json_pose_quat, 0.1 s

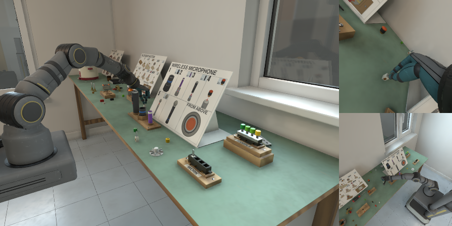R 608 301 42, 7 0 -100, 100 1 7, 0, tips 12 34 105, 14 46 106, 5 37 57. Base. Camera 129 -768 379, 49 81 -33, 86 -52 -1
{"arm": {"position": [0.608, 0.301, 0.042], "rotation": [0.024, 0.703, 0.711, 0.024], "gripper": 0.000, "thumb": [0.012, 0.034, 0.105], "index": [0.014, 0.046, 0.106], "middle": [0.005, 0.037, 0.057]}, "base": [0.000, 0.000, 0.000]}

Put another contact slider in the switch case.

{"arm": {"position": [0.608, 0.299, 0.057], "thumb": [0.013, 0.042, 0.103], "index": [0.015, 0.037, 0.103], "middle": [0.005, 0.037, 0.056]}}
